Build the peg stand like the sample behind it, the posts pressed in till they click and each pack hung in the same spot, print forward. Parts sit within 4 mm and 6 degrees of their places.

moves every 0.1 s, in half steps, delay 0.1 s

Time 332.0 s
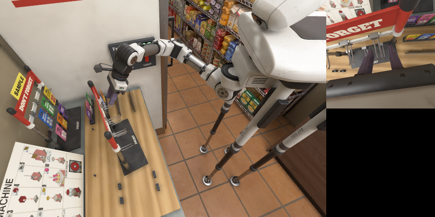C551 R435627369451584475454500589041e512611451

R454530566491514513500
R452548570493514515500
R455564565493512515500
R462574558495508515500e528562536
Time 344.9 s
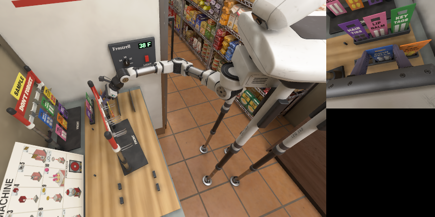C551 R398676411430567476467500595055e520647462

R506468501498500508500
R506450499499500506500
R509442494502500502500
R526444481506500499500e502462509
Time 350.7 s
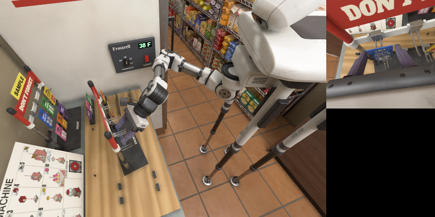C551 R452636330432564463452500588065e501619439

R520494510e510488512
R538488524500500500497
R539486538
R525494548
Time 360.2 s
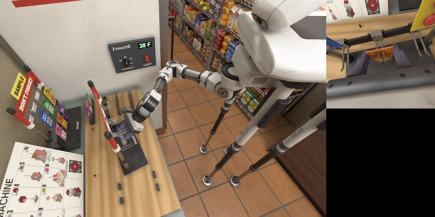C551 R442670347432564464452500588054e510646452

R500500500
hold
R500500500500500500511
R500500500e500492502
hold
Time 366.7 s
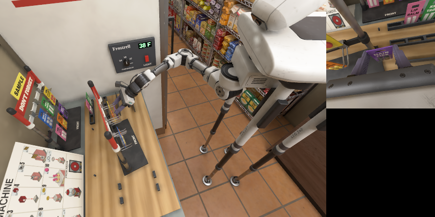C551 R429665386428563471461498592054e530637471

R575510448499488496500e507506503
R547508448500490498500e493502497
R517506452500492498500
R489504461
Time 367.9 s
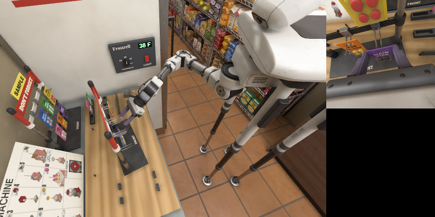C551 R441667369432564464452499588054e526638468

R491502494
R491502494
R491502494
R489502496
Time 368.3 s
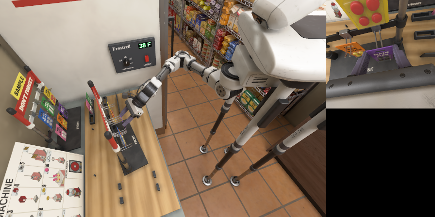C551 R439668368432564464452499588054e525638467

R489502496
R491502494
R491502494
R491502494
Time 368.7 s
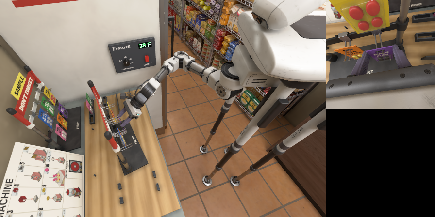C551 R437668367432564464452499588054e523638465

R489500496
R489500496
R491500494
R491502494
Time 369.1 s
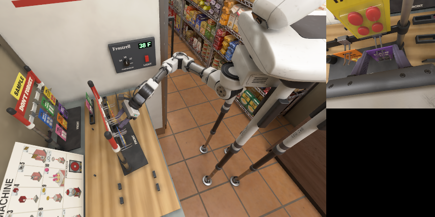C551 R435668365432564464452499588054e521639464

R491504494
R491504494
R493502497e494490497
Re498492500
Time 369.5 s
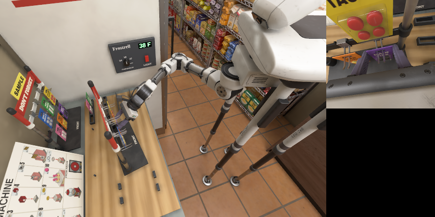C551 R433669364432564464452499588054e520639463

hold
hold
R500502500500500498511
hold
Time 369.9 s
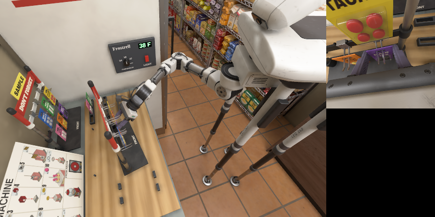C551 R432669364432564464452499588054e519638462

hold
hold
hold
hold
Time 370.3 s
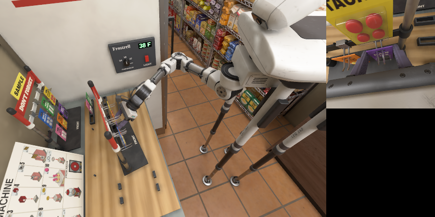C551 R432669364433564464452500588065e519638462

hold
hold
hold
hold
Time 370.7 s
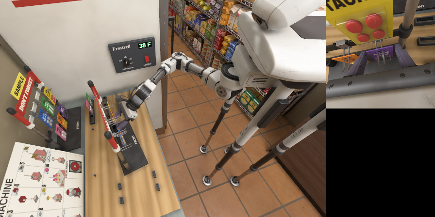C551 R432669364433564464452500588065e519638462

R520494510
R538486524500500500497
R540486536501500496500
R528492546502498490500
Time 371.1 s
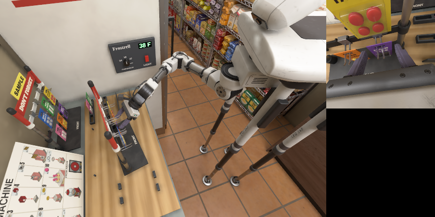C551 R438667368433565464452500588065e524637467

R499502559505498485500
R468510571506498479497e512468511
R444512577504500478500
R430510578503502484500
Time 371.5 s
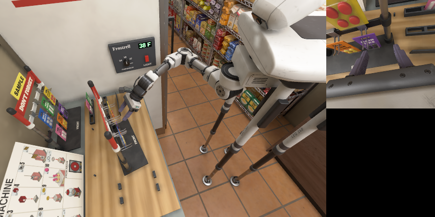C551 R435668381442574466452503587059e528632469

R419506572503506493500e478498486
R410502566502508498500e473500482
R405498559501510506500e472504478
R400494554498512512500e470510476
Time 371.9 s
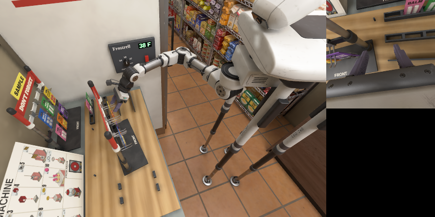C551 R417669396444577469455504589059e523633465

R395490547497514518500e470514474
R396490541498514522500e463512468
R402500530498512520500
R411510517499510516500
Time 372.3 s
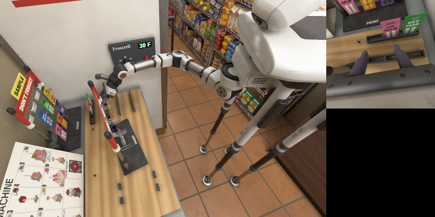C551 R395667406433569473463501593059e515636459

R433520501498508510500
R454524493499504506500
R477516493
hold
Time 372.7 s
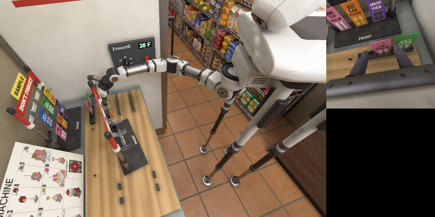C551 R383671406428565475467500594059e510639453

hold
R500500498
hold
hold
hold
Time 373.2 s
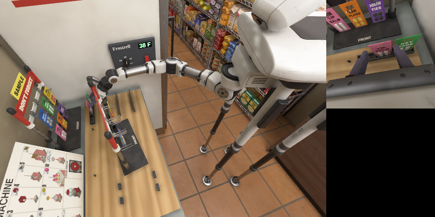C551 R382672406428564475467500594059e509640452

R500500498
hold
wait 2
R486512497
R475522493e482504476
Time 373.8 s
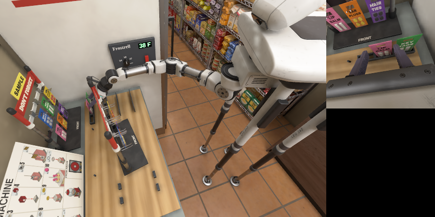C551 R382672406428564475467500594059e509640452

R475524491
R483516495
R492508498
R496502499
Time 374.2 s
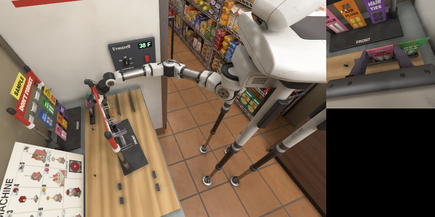C551 R377676404428564475467500594059e506641447

hold
R500500500500500500497
hold
hold
R500500500502500500497
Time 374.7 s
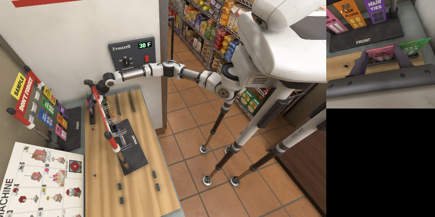C551 R377676404428564475467500594057e505641447

hold
R500500500500500500497
hold
hold
hold
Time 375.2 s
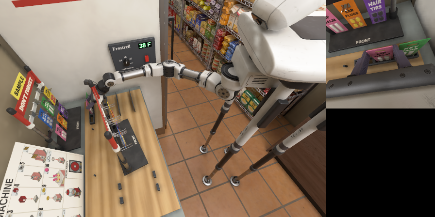C551 R377676404428564475467500594054e505641447

hold
hold
hold
R500500502
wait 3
R500480500
R502460498
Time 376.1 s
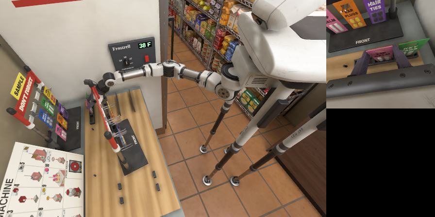C551 R377676404428564475467500594054e505641447

R509446498500498498500
R519446496501496496500
R541458490506492491500e514462521
R566474484509486483500e521464527
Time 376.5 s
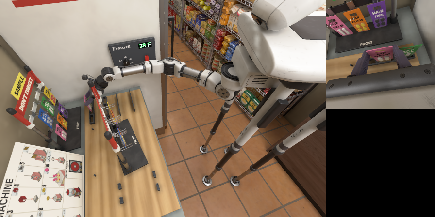C551 R379666404429565474466500594054e506637448

R587486480510480480500e528468534
R601492475510478478500
R606496470510480478500
R605494465510480480500e527478528
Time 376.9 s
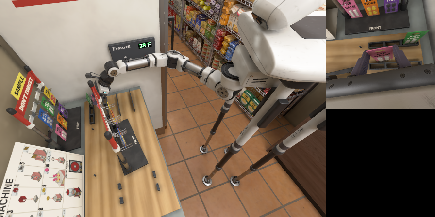C551 R399662399444577471452498588054e513629457

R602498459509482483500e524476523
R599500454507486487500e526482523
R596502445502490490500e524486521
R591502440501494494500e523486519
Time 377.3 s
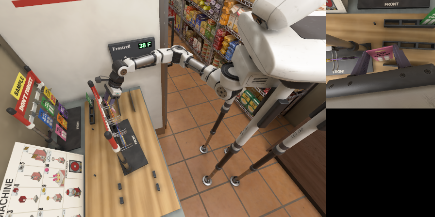C551 R418662391454584471443498582054e518625461

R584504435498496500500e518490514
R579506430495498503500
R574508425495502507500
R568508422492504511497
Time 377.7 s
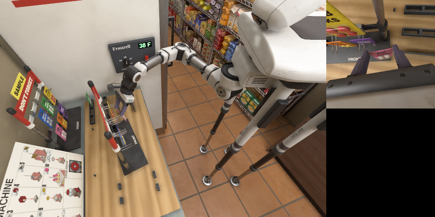C551 R438663376455584469441499581052e522623464

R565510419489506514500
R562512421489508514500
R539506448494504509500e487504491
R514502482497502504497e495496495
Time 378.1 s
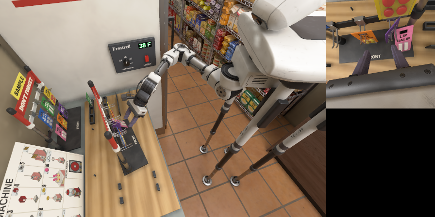C551 R452665359445576465445499584049e519625463

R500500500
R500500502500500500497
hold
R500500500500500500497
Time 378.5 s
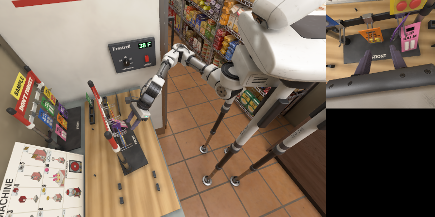C551 R452665359444576465446499584043e520624463

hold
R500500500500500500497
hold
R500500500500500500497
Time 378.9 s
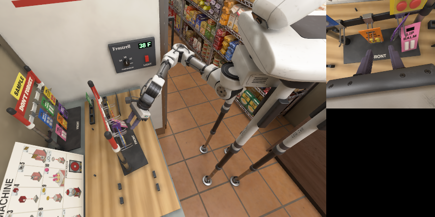C551 R453665359444576465446499584037e520624463

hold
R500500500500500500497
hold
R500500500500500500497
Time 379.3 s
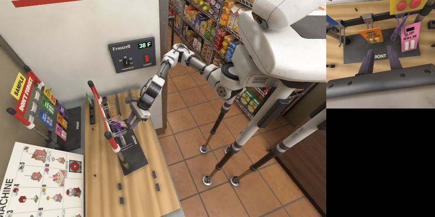C551 R453665359444576465446499584031e520624463

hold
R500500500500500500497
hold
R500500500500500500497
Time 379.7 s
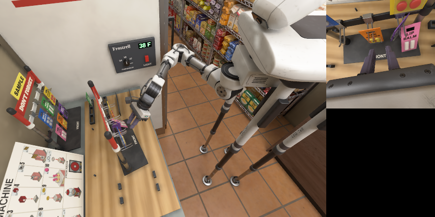C551 R453665359444576465446499584025e520624463

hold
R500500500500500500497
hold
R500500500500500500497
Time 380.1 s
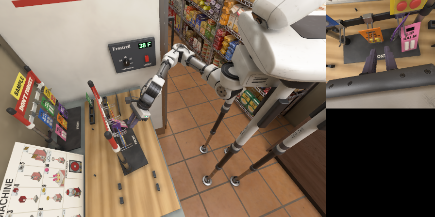C551 R453665359444576465446499584019e520624463

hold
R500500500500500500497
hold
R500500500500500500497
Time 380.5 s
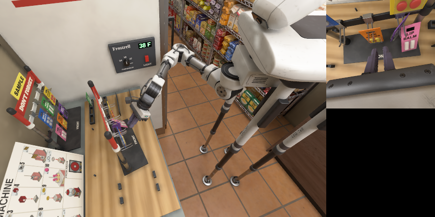C551 R453665359444576465446499584013e520624463

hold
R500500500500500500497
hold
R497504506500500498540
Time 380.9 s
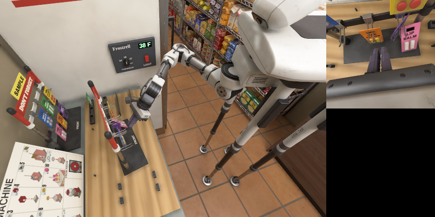C551 R453665359444576465446499584005e520624463

R492516521502502492540
R484528540503502486540
R467536553505500483540
R454538556507496483540
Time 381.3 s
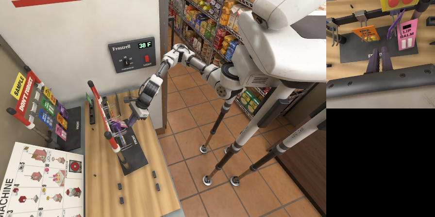C551 R450669365450580467447501585022e521626464

R448532549507494487537e496502497
R445526540506492491500
R451516531507492495500
R461512521504494499500
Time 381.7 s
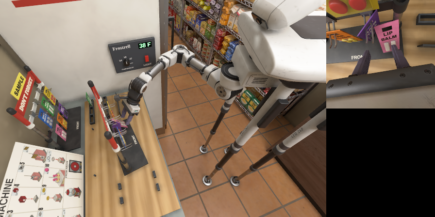C551 R440675374458585469443502582057e520627463

R480506510
hold
hold
R493514495502500500500
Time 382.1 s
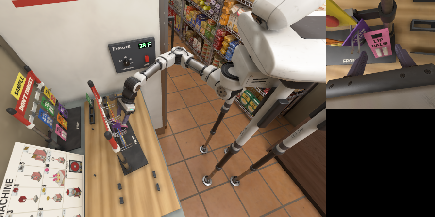C551 R435677376459586469441501581066e519628462

R486530489502502500497
R484534487502502500500
R486528489e486508487
R489520492e491506492
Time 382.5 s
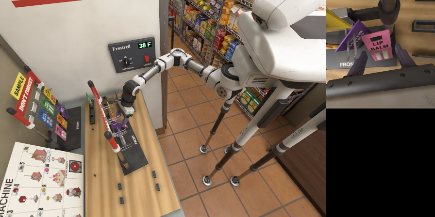C551 R432681375459586471442500581066e516631460

R493516495e495506495
R497510495e496506497
R498504498
R500500500
